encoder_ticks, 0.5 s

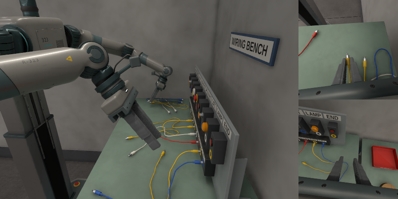R joints 79 71 -80 123 58 -70 56, 622 -389 321, 57 1 -82, 1 -100 0, 34. L joints 62 54 -86 67 92 -93 -160, 503 504 57, -48 -6 -88, -13 99 0, 13. Torso joints 859. Base. Camera 667 -794 607, -13 91 -38, 99 12 -3
2947,2859,1137,3452,2713,1250,2682,34,2751,2661,1072,2816,3091,988,229,13,859,0,0,2048

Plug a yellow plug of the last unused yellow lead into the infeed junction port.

2946,2859,1137,3451,2713,1250,2682,34,2762,2706,1134,2854,3192,981,477,0,859,0,0,2048
